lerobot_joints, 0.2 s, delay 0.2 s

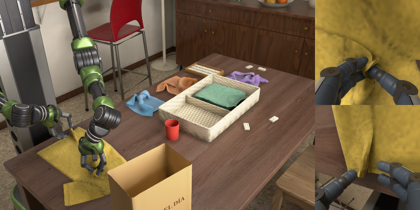R joints -1 -26 116 69 -89 91, 296 -47 53, 0 48 -88, 0 -88 -48, 32, tips 0 -25 145, 12 24 147, -12 24 147. L joints -27 37 46 40 -89 80, 568 -111 25, 0 -1 -100, -56 -83 0, 0, tips 0 7 146, 12 -7 148, -12 -6 147. Torso joints 612. Base. Camera 1406 -639 864, -59 63 -51, 74 67 -4
{"right_j1.pos": -1.2, "right_j2.pos": -25.6, "right_j3.pos": 116.1, "right_j4.pos": 68.9, "right_j5.pos": -89.1, "right_j6.pos": 90.9, "right_grip.pos": 25, "right_thumb_x.pos": 0.0, "right_thumb_y.pos": -25.1, "right_thumb_z.pos": 145.3, "right_index_x.pos": 11.5, "right_index_y.pos": 23.7, "right_index_z.pos": 146.7, "right_middle_x.pos": -11.5, "right_middle_y.pos": 23.9, "right_middle_z.pos": 146.6, "left_j1.pos": -27.3, "left_j2.pos": 37.3, "left_j3.pos": 45.6, "left_j4.pos": 39.9, "left_j5.pos": -88.8, "left_j6.pos": 80.0, "left_grip.pos": 0, "left_thumb_x.pos": 0.0, "left_thumb_y.pos": 7.1, "left_thumb_z.pos": 145.8, "left_index_x.pos": 11.5, "left_index_y.pos": -6.6, "left_index_z.pos": 147.5, "left_middle_x.pos": -11.5, "left_middle_y.pos": -6.5, "left_middle_z.pos": 147.1, "t1.pos": 612.0, "forward.pos": 0.0, "left.pos": 0.0, "turn_left.pos": 0.0}

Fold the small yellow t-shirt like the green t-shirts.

{"right_j1.pos": -8.7, "right_j2.pos": -25.1, "right_j3.pos": 115.8, "right_j4.pos": 60.9, "right_j5.pos": -82.7, "right_j6.pos": 94.8, "right_grip.pos": 25, "right_thumb_x.pos": 0.0, "right_thumb_y.pos": -24.7, "right_thumb_z.pos": 145.3, "right_index_x.pos": 11.5, "right_index_y.pos": 24.0, "right_index_z.pos": 146.8, "right_middle_x.pos": -11.5, "right_middle_y.pos": 24.1, "right_middle_z.pos": 146.5, "left_j1.pos": -27.3, "left_j2.pos": 37.3, "left_j3.pos": 45.6, "left_j4.pos": 39.9, "left_j5.pos": -88.8, "left_j6.pos": 80.0, "left_grip.pos": 0, "left_thumb_x.pos": 0.0, "left_thumb_y.pos": -25.0, "left_thumb_z.pos": 124.0, "left_index_x.pos": 11.5, "left_index_y.pos": 19.7, "left_index_z.pos": 132.1, "left_middle_x.pos": -11.5, "left_middle_y.pos": 19.2, "left_middle_z.pos": 132.2, "t1.pos": 611.9, "forward.pos": -0.1, "left.pos": -0.1, "turn_left.pos": 0.0}
